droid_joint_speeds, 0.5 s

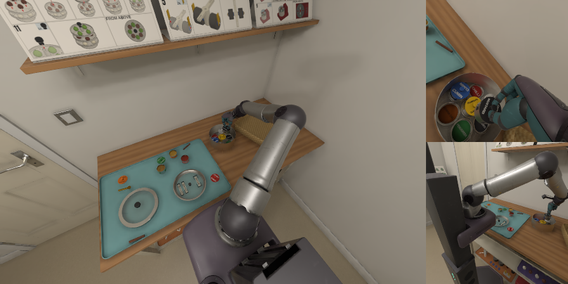R joints 63 65 43 70 -8 35 -61, 603 -314 1010, 0 1 -100, 94 33 0, 5, tips 15 30 124, 16 54 125, 7 45 63, -10 43 56, -22 42 51. Torso joints 825. Base. Camera 10 114 1706, 56 -31 -77, -48 -88 0

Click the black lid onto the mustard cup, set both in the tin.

[-0.01, 0.06, 0.00, -0.14, 0.00, 0.07, -0.03, 1.00, 0.000, 0.000, 0.000, 0.000, 0.000, 0.000, 0.000, 0.000, 0.000, 0.000, 0.000, 0.000, 0.000, 0.000, 0.000, 0.000, 0.000, 0.000, 0.000]
